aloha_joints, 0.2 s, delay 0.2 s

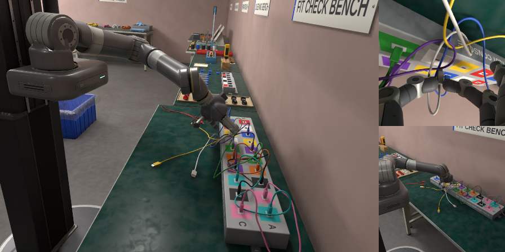R joints -78 101 -77 121 120 96 153, 635 228 844, 55 41 -73, -60 80 0, 6, tips 0 -18 160, 30 95 176, 0 11 159, -30 95 176. Torso joints 787. Base. Camera 689 -799 1280, -20 90 -39, 97 24 6
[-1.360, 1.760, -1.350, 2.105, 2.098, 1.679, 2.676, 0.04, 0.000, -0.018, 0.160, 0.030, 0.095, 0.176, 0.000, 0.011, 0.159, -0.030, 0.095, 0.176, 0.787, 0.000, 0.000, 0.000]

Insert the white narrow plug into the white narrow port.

[-1.338, 1.762, -1.338, 2.101, 2.102, 1.688, 2.651, 0.00, 0.000, -0.007, 0.153, 0.030, 0.091, 0.178, 0.000, -0.002, 0.153, -0.030, 0.092, 0.178, 0.786, 0.000, 0.000, 0.000]
